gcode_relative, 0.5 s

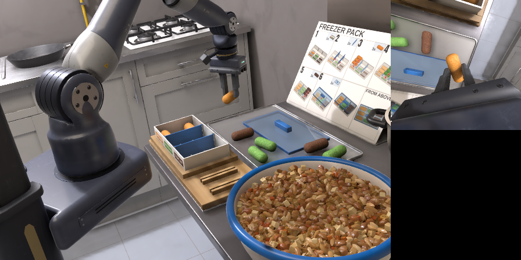R 606 -74 880, 0 0 -100, 5 100 0, 29. Base. Camera -454 -709 1347, 72 55 -43, 54 -83 -14

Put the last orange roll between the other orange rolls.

G91 G1 X-110.5 Y59.4 Z0.2 A0.1 B-0.1 C38.0 S20.1
